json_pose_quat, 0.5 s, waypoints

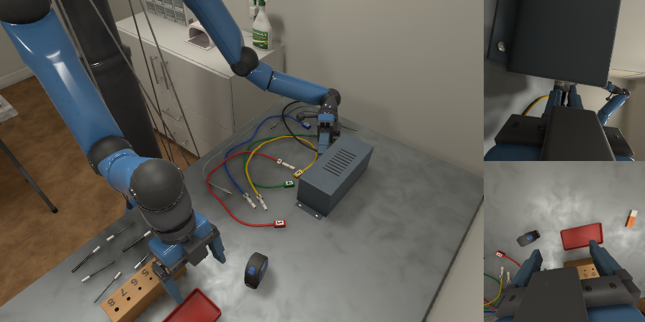R 618 -316 989, 22 -4 -98, -7 -100 2, 94. L 589 236 852, 41 -88 -24, -2 -27 96, 17. Base. Camera 868 -449 1553, -47 52 -71, 77 63 -5
{"right": {"position": [0.618, -0.316, 0.989], "rotation": [0.016, 0.993, -0.035, 0.109], "gripper": 0.094}, "left": {"position": [0.589, 0.236, 0.852], "rotation": [0.590, 0.779, 0.121, 0.173], "gripper": 0.017}, "base": [0.000, 0.000, 0.000]}

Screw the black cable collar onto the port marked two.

{"left": {"position": [0.590, 0.235, 0.851], "rotation": [0.380, 0.900, 0.064, 0.204], "gripper": 0.013}}
